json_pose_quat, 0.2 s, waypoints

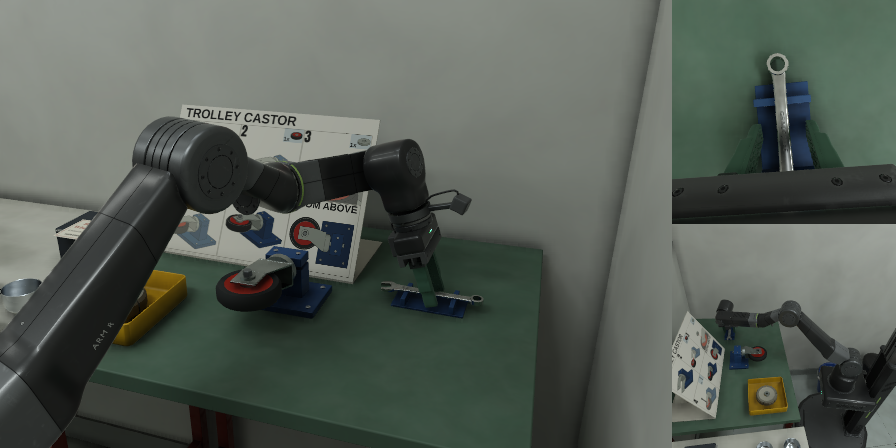R 779 -204 24, 6 -32 -95, -98 -20 0, 46. Base. Camera -78 -539 518, 79 48 -38, 52 -85 0
{"arm": {"position": [0.779, -0.204, 0.024], "rotation": [0.105, 0.763, -0.625, 0.126], "gripper": 0.046}, "base": [0.000, 0.000, 0.000]}

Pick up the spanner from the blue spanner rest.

{"arm": {"position": [0.780, -0.204, 0.024], "gripper": 0.006}}
